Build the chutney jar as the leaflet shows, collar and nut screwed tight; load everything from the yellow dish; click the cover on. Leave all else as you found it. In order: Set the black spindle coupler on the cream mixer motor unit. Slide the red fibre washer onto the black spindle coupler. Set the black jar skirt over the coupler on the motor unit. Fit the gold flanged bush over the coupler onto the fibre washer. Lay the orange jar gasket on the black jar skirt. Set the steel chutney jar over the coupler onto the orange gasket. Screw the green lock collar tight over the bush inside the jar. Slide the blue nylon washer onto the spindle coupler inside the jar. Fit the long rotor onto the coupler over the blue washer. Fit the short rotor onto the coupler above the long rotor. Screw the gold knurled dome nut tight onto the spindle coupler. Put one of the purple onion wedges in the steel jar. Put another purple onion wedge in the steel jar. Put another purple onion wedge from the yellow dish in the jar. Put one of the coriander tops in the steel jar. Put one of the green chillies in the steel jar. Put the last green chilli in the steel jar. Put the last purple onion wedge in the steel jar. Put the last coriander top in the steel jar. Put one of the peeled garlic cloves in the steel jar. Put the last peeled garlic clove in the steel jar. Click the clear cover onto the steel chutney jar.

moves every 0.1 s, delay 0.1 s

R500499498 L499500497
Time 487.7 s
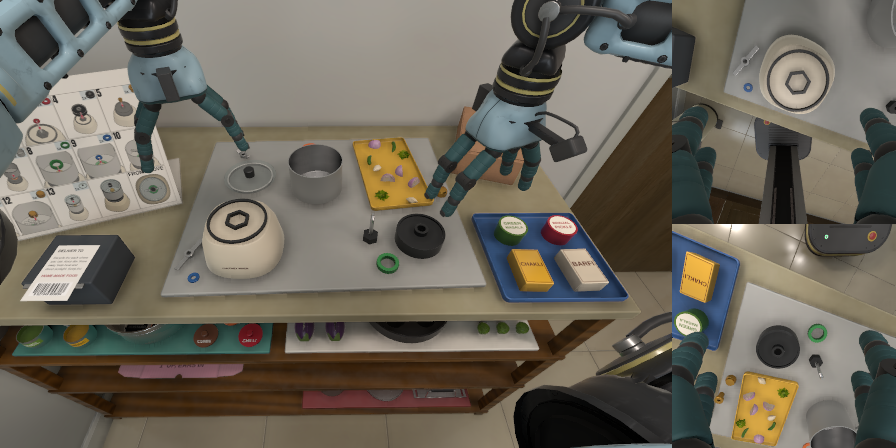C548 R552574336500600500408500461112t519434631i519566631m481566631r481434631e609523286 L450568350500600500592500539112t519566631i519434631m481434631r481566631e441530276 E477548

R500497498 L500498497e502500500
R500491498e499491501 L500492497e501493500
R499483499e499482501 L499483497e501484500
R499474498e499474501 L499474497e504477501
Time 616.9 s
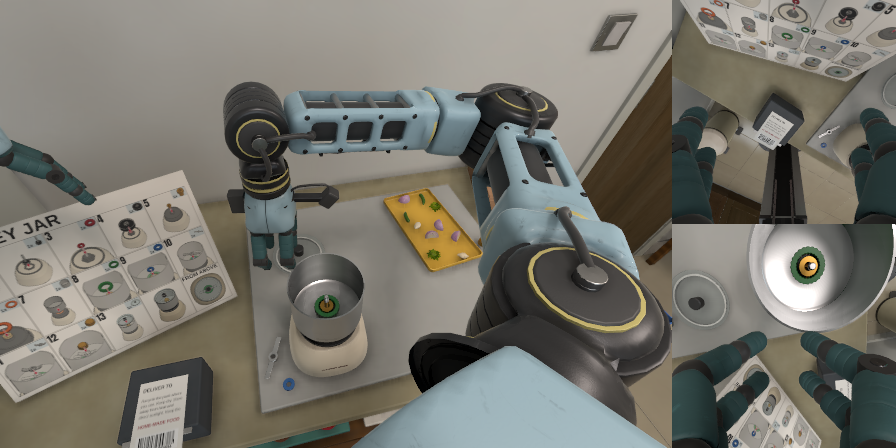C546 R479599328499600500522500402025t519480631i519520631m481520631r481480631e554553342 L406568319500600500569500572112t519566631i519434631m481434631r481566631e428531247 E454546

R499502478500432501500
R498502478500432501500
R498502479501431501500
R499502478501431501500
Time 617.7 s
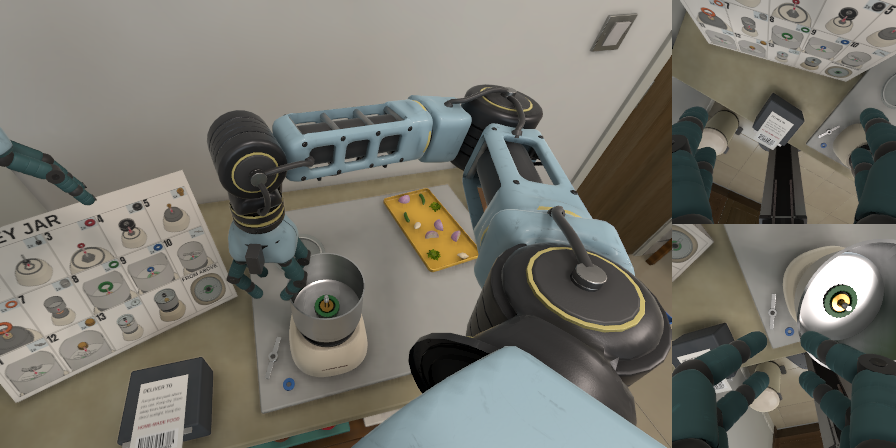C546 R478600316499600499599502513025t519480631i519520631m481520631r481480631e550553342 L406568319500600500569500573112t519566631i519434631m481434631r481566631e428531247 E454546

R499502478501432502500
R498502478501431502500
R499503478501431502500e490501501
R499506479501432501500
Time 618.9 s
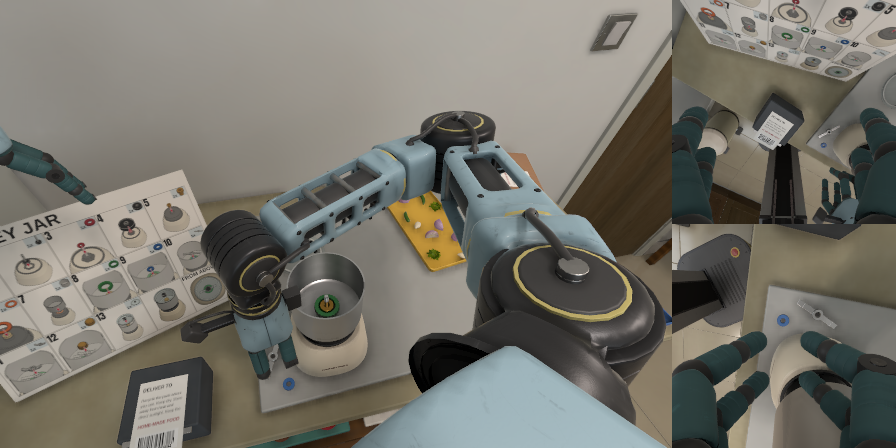C546 R477624299498600497448501585025t519480631i519520631m481520631r481480631e541565342 L406568319500600500569500573112t519566631i519434631m481434631r481566631e428531247 E454546

R501558490501473501500
R501545493501481501500
R501533496500488501500
R500520497
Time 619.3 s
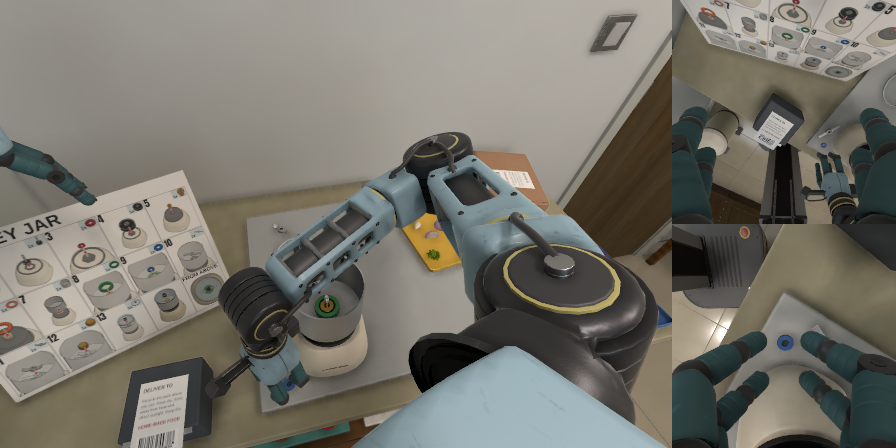C546 R477642296498600497426500567025t519480631i519520631m481520631r481480631e539571341 L406568319500600500569500573112t519566631i519434631m481434631r481566631e428531247 E454546

hold
hold
hold
hold
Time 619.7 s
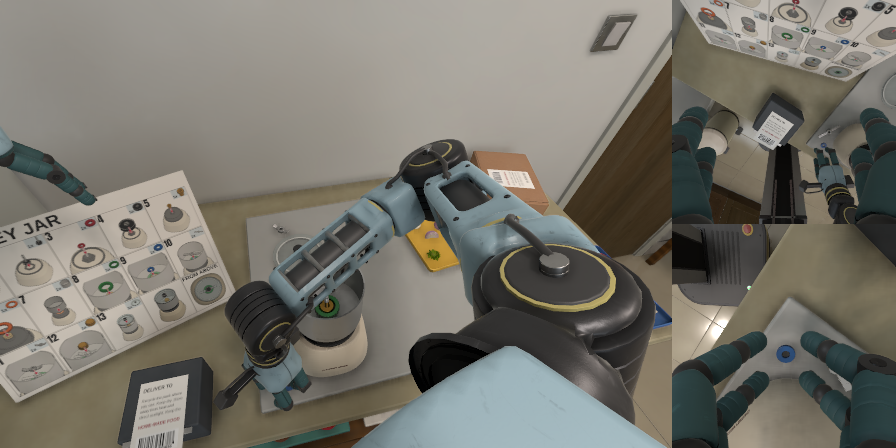C546 R477646296497600497424500564025t519480631i519520631m481520631r481480631e539572340 L406568319500600500569500573112t519566631i519434631m481434631r481566631e428531247 E454546

R500507500
R500515500
R500522501
R501525500
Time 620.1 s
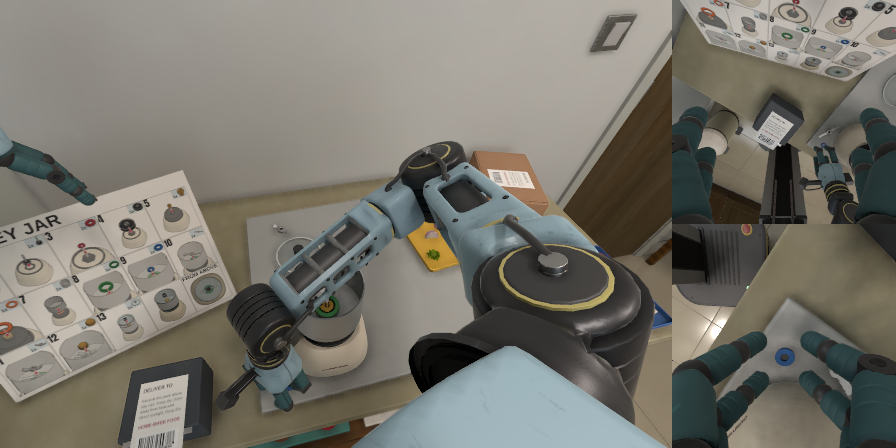C546 R477650296498600497424500565025t519480631i519520631m481520631r481480631e539573340 L406568319500600500569500573112t519566631i519434631m481434631r481566631e428531247 E454546

R500522500
R500518499
R500511499
hold
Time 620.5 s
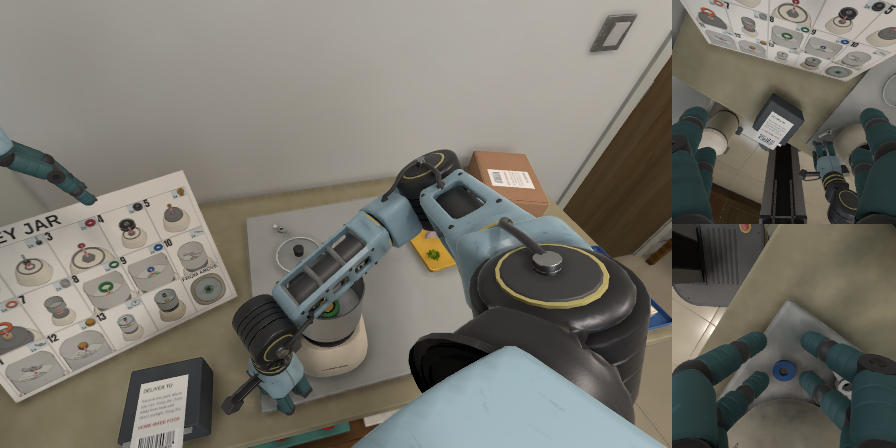C546 R477656297497600497424500565025t519480631i519520631m481520631r481480631e538576339 L406568319500600500569500573112t519566631i519434631m481434631r481566631e428531247 E454546

hold
hold
Rt500505500i500495500m500494500r500505500
hold
Rt500505500i500495500
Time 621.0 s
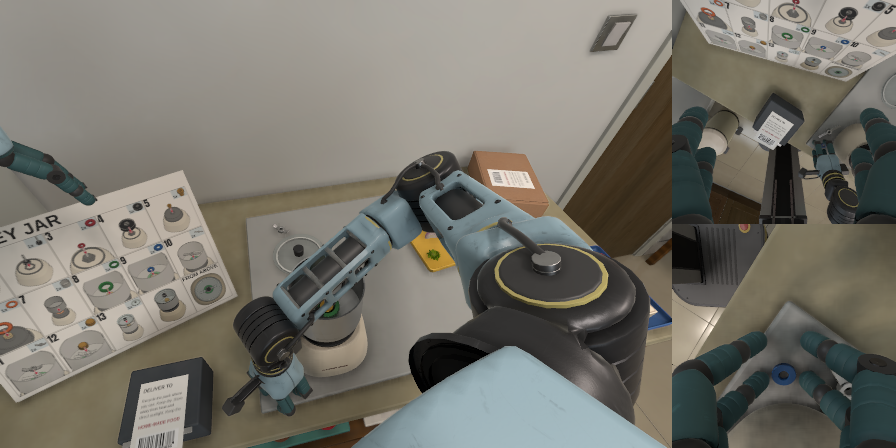C546 R477656297497600497424500565020t519482631i519518631m481519631r481482631e538576339 L406568319500600500569500573112t519566631i519434631m481434631r481566631e428531247 E454546

Rt500505500i500495500m500494500r500505500
Rt500505500i500495500m500494499r500505500
Rt500505500i500495500m500494499r500505500
Rt500505500i500495500m500499499r500499500
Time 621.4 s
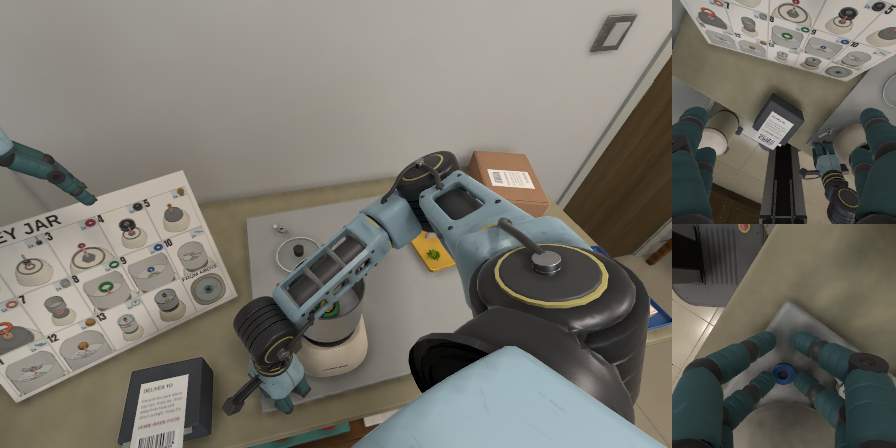C546 R477656297497600497424500565008t519488631i519513631m481514632r481486631e538576339 L406568319500600500569500573112t519566631i519434631m481434631r481566631e428531247 E454546

Rt500505500i500495500
Rt500505500i500495500
Rt500504500i500495500
Rt500502499i500497499m500495499r500505499
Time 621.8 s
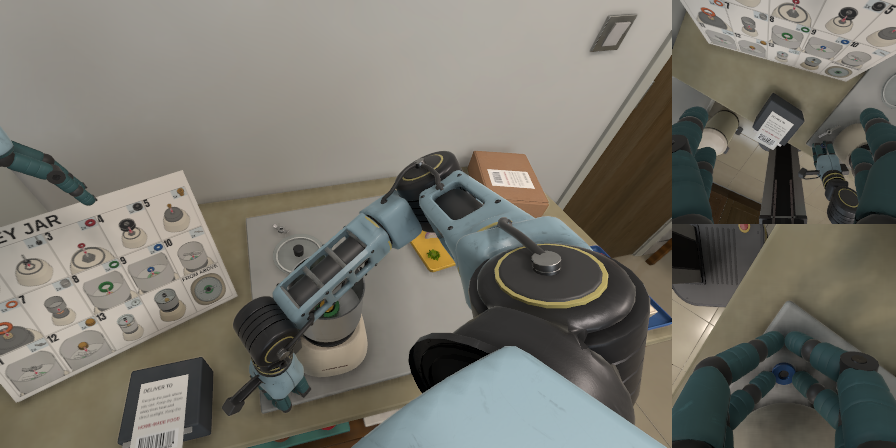C546 R477656297497600497424500565000t519494631i519508632m481515631r481485631e538576339 L406568319500600500569500573112t519566631i519434631m481434631r481566631e428531247 E454546

Rt500502498i500496497m500494498r500506498
Ri500496497
Rt500503499i500495498m500494499r500506499
Rm500496499r500504499
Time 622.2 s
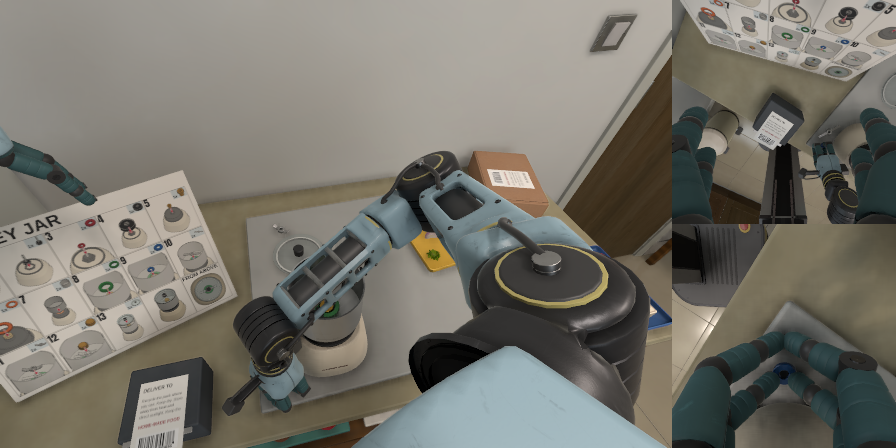C546 R477656297497600497424500565000t519494631i519507631m481511630r481490630e538576339 L406568319500600500569500573112t519566631i519434631m481434631r481566631e428531247 E454546

hold
Rt500503499
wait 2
R495499494
R490498489
R485499485
R484500484
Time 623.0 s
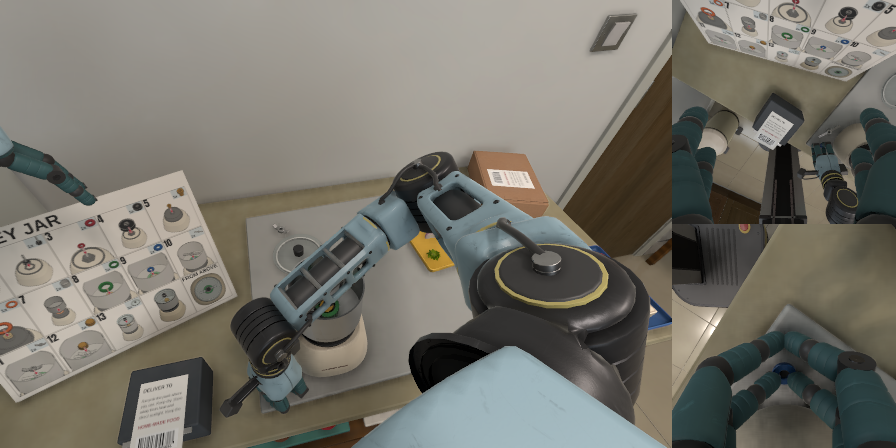C546 R475656295497600497424500565000t519494631i519507631m481511630r481489630e535577338 L406568319500600500569500573112t519566631i519434631m481434631r481566631e428531247 E454546

R488500487
R493500492m500497499
Rt500498500i500500499m500500499r500500499
Rt500490500i500508500m500506501r500494501
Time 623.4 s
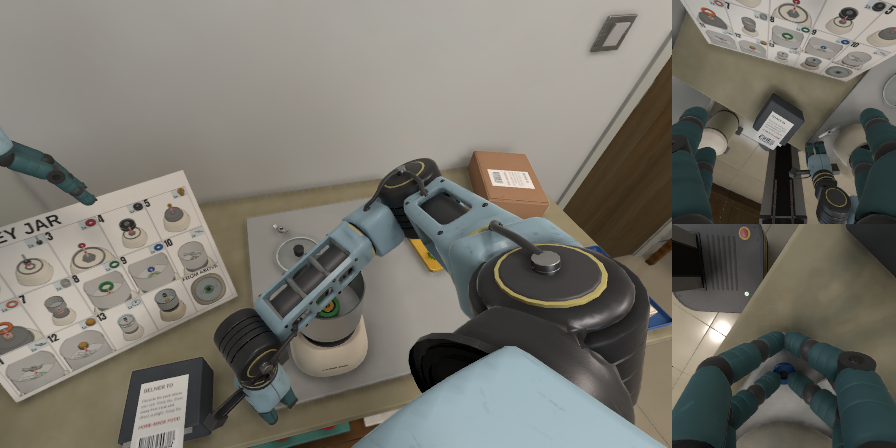C546 R472656292498600497424500565000t519494631i519507631m481511630r481489630e531578338 L406568319500600500569500573112t519566631i519434631m481434631r481566631e428531247 E454546

Rt500486500i500513500m500510501r500490501
Rm500510501
Ri500508500
Rm500503500
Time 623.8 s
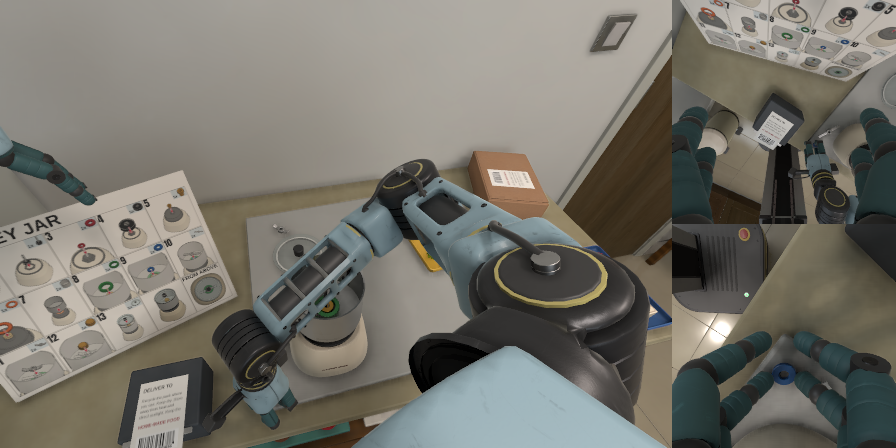C546 R472656292497600497424500565021t519481631i519518631m481519631r481481631e531579338 L406568319500600500569500573112t519566631i519434631m481434631r481566631e428531247 E454546

hold
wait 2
R500492499501501500500i500499500m500499500
R500484500501505500500
R500479501502516501500
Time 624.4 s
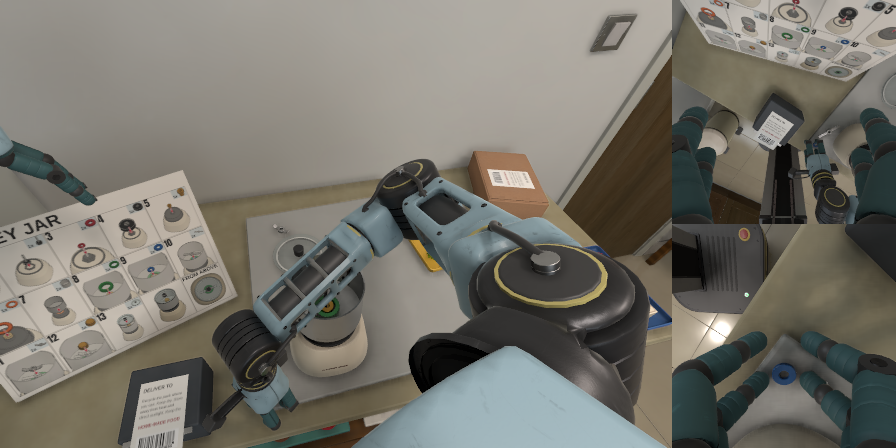C546 R472655292497600497424500565024t519480631i519520631m481521631r481480631e531578338 L406568319500600500569500573112t519566631i519434631m481434631r481566631e428531247 E454546

R501479502504529502500
R501481504505543504500
R501485505506553506500
R501487505505558508500
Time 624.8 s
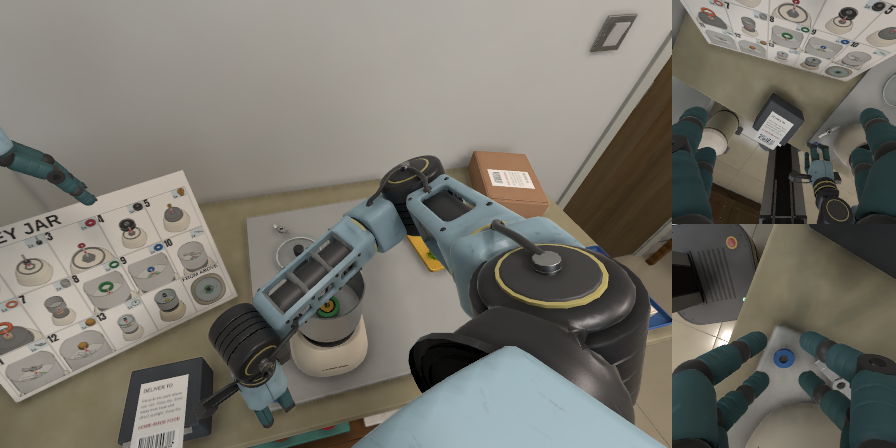C546 R472649293495600502448495585024t519480631i519520631m481520631r481480631e533578338 L406568319500600500569500573112t519566631i519434631m481434631r481566631e428531247 E454546

R501488505505560510500
R502488505504561512500
R502489506503561514500
R502489506502560515500
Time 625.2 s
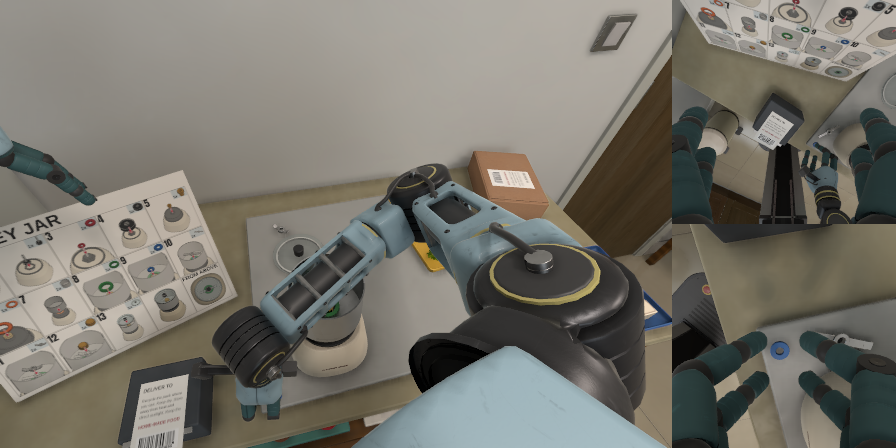C546 R472645295489599513511489599024t519480631i519520631m481520631r481480631e536581337 L406568319500600500569500573112t519566631i519434631m481434631r481566631e428531247 E454546

R501490505502558516500
R501492504501552515500
R501496503501544514500
R501503502500531511500
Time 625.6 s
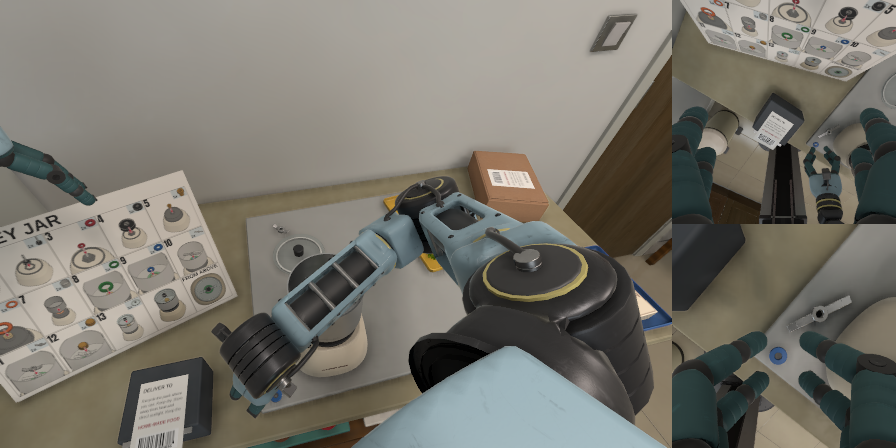C546 R472642298484596523567494574024t519480631i519520631m481520631r481480631e539586335 L406568319500600500569500573112t519566631i519434631m481434631r481566631e428531247 E454546

R501508501500520507500
R500508500
R500505499
hold
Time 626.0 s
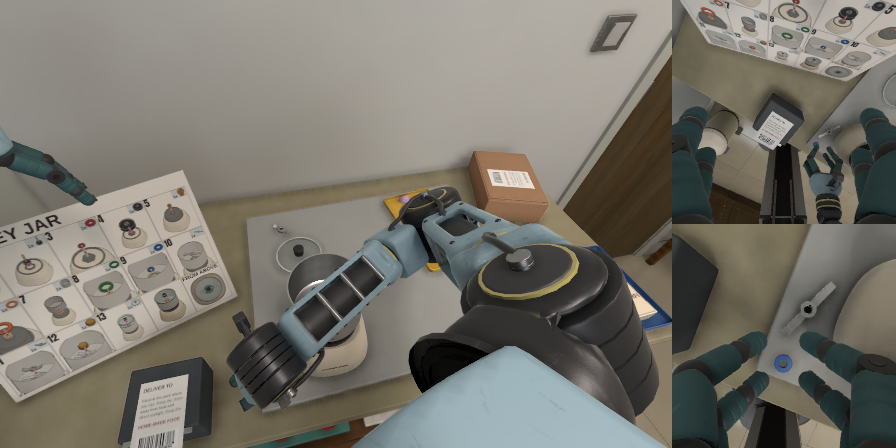C546 R472644298482595526582500557024t519480631i519520631m481520631r481480631e540588333 L406568319500600500569500573112t519566631i519434631m481434631r481566631e428531247 E454546

hold
hold
R501507499
R501515499
